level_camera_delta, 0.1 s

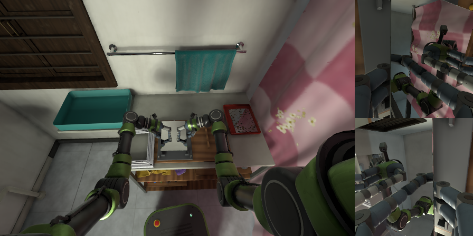R 27 791 443, -51 86 -2, 86 51 3, 22, tips 0 -18 145, 12 21 147, -12 21 147. L -66 791 441, 50 86 1, 86 -50 3, 23, tips 0 19 144, 12 -21 146, -12 -21 146. Base. Head -11 54. Camera 1662, 0 81 58, 100 0 0

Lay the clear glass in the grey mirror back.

R502500501500500499499t500499501i500499500m500499500 L502500500500500500481t500492497i500507498m500507498 B500500500
